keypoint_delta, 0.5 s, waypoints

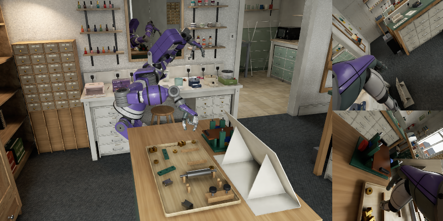R 117 618 1251, -10 94 -34, 96 -1 -29, 19, tips 15 23 125, 15 71 126, 7 44 74, -10 40 66. L 259 375 2160, 0 100 0, -97 0 -24, 96, tips 15 12 123, 21 -106 124, 4 -106 125, -13 -107 122. Base. Camera 1580, -1 37 93, 100 2 0

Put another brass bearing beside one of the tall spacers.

R468535459469500553448500507t500500500i500500500m500500500r500501499 L500500500 B500500500
